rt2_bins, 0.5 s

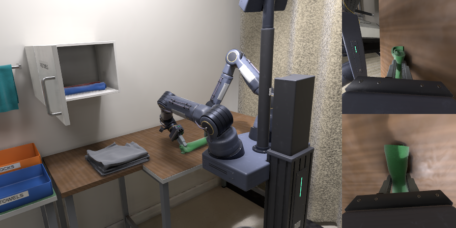R 440 -91 25, 18 0 -98, -98 -1 -18, 38. L 458 87 30, -77 -2 -64, 64 1 -77, 14. Base. Camera -718 958 665, 80 -53 -28, -57 -82 -6

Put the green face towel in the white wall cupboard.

0 128 128 128 128 128 128 186 128 128 128 128 128 128 228 128 128 128
